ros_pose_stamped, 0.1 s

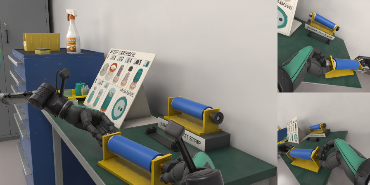R 441 -404 53, 11 86 -50, 99 -4 15, 28, tips 12 25 124, 25 70 125, 6 67 125, -10 43 56, -22 42 51. L 455 -157 59, -4 -87 -50, -98 -5 17, 23, tips 17 -26 124, 22 -64 126, 5 -63 125, -12 -58 122, -27 -60 109. Base. Camera 5 -769 342, 67 72 -20, 73 -68 0
right_pose: {position: {x: 0.4413, y: -0.4039, z: 0.0526}, orientation: {x: -0.598, y: -0.625, z: -0.405, w: 0.296}}
right_gripper: {position: 0.0283}
right_thumb: {thumb_x: 0.0121, thumb_y: 0.0252, thumb_z: 0.1238}
right_index: {index_x: 0.0249, index_y: 0.0699, index_z: 0.1252}
right_middle: {middle_x: 0.0062, middle_y: 0.0672, middle_z: 0.1246}
right_ring: {ring_x: -0.0098, ring_y: 0.0431, ring_z: 0.0558}
right_little: {little_x: -0.0217, little_y: 0.0417, little_z: 0.0509}
left_pose: {position: {x: 0.4548, y: -0.1569, z: 0.0590}, orientation: {x: 0.655, y: -0.566, z: 0.308, w: 0.396}}
left_gripper: {position: 0.0225}
left_thumb: {thumb_x: 0.0167, thumb_y: -0.0261, thumb_z: 0.1242}
left_index: {index_x: 0.0221, index_y: -0.0641, index_z: 0.1260}
left_middle: {middle_x: 0.0045, middle_y: -0.0630, middle_z: 0.1251}
left_ring: {ring_x: -0.0123, ring_y: -0.0578, ring_z: 0.1218}
left_little: {little_x: -0.0272, little_y: -0.0597, little_z: 0.1092}
base: {forward: 0.0000, left: 0.0000, turn_left: 0.000}

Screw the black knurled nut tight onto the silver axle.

right_pose: {position: {x: 0.4398, y: -0.4046, z: 0.0527}, orientation: {x: -0.618, y: -0.607, z: -0.371, w: 0.334}}
right_gripper: {position: 0.0122}
right_thumb: {thumb_x: 0.0230, thumb_y: 0.0527, thumb_z: 0.1139}
right_index: {index_x: 0.0215, index_y: 0.0532, index_z: 0.1200}
right_middle: {middle_x: 0.0057, middle_y: 0.0551, middle_z: 0.1202}
right_ring: {ring_x: -0.0100, ring_y: 0.0425, ring_z: 0.0559}
right_little: {little_x: -0.0210, little_y: 0.0409, little_z: 0.0516}
left_pose: {position: {x: 0.4546, y: -0.1574, z: 0.0585}, orientation: {x: 0.654, y: -0.566, z: 0.309, w: 0.395}}
left_gripper: {position: 0.0074}
left_thumb: {thumb_x: 0.0176, thumb_y: -0.0531, thumb_z: 0.1152}
left_index: {index_x: 0.0199, index_y: -0.0428, index_z: 0.1177}
left_middle: {middle_x: 0.0051, middle_y: -0.0557, middle_z: 0.1224}
left_ring: {ring_x: -0.0123, ring_y: -0.0577, ring_z: 0.1218}
left_little: {little_x: -0.0273, little_y: -0.0596, little_z: 0.1093}
